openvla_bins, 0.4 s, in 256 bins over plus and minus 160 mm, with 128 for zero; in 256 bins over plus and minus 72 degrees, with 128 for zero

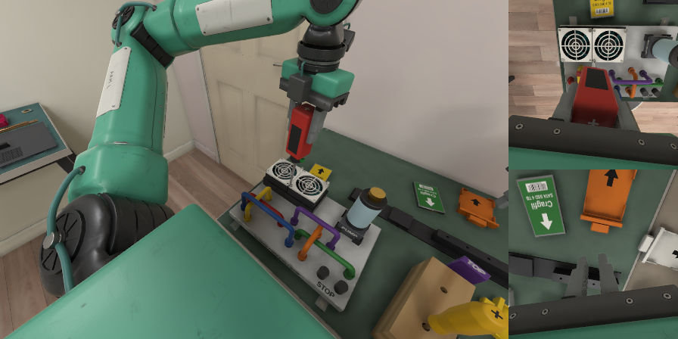R 580 78 424, 0 70 71, 94 24 -24, 16. L 98 -79 381, -1 70 72, 62 57 -55, 42. Base. Camera 472, 0 -70 -71

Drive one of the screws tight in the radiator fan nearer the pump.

128 128 128 128 128 128 36 128 128 129 128 128 128 51 128 128 128
